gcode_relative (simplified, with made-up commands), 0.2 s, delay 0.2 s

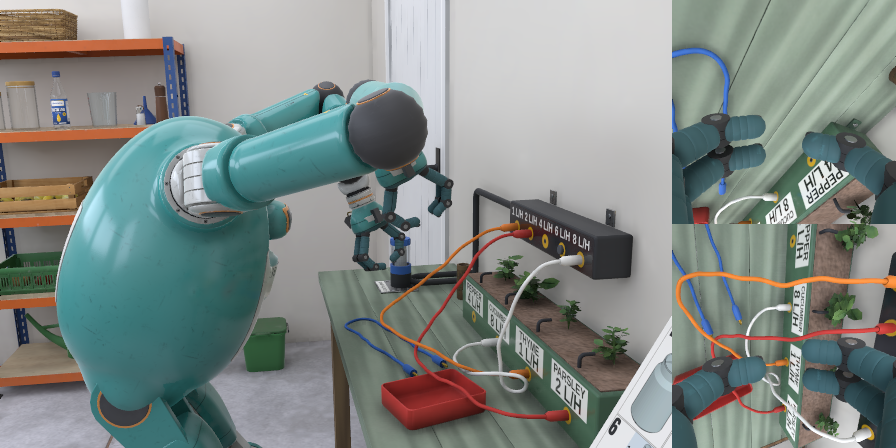R 420 -149 273, 45 11 -89, 89 7 46, 24, tips 0 -21 130, 12 20 131, -12 20 131. L 407 117 119, 33 -13 -93, 86 44 25, 25, tips 0 21 130, 12 -21 131, -12 -20 131. Base. Camera 114 -1209 497, 13 97 -20, 99 -14 -3

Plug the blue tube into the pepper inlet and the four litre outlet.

T1 G91 G1 X0.0 Y0.0 Z0.0 A0.0 B0.0 C0.0 S23.6
T2 G91 G1 X-1.3 Y-0.9 Z-1.4 A0.1 B0.2 C0.0 S22.2
T2 M100 (thumb) 0.0 -2.3 0.2
T2 M100 (index) 0.0 3.1 0.0
T2 M100 (middle) 0.0 3.8 -0.1
